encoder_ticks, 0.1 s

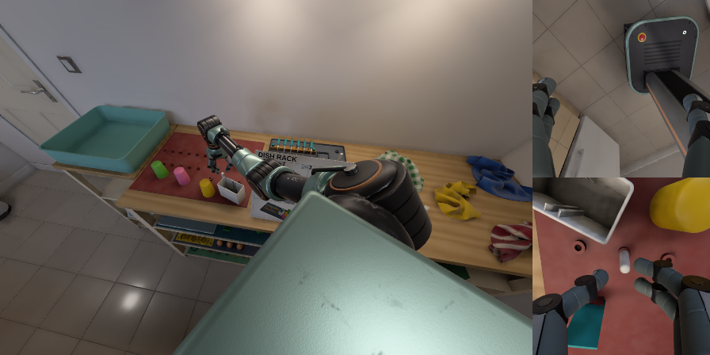R joints 43 14 53 10 -97 -49, 619 -363 962, 0 0 -100, 75 66 0, 26, tips 0 -22 146, 12 21 146, -12 21 147. L joints -50 14 133 11 -85 90, 145 259 867, -5 -4 -100, -16 -99 4, 126, tips 0 75 145, 12 -74 147, -12 -74 147. Torso joints 846. Base. Head -50 51. Camera 101 -59 1602, 40 -49 -78, -77 -64 0
2541,2203,2649,2161,944,1487,26,0,-22,146,12,21,146,-12,21,147,1478,2206,3564,2178,1082,3075,126,0,75,145,12,-74,147,-12,-74,147,846,0,0,2048,1475,2628

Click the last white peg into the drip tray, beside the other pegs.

2542,2200,2611,2158,986,1480,26,0,-22,146,12,21,146,-12,21,147,1478,2206,3564,2179,1082,3075,126,0,75,145,12,-74,147,-12,-74,147,846,0,0,2048,1476,2628
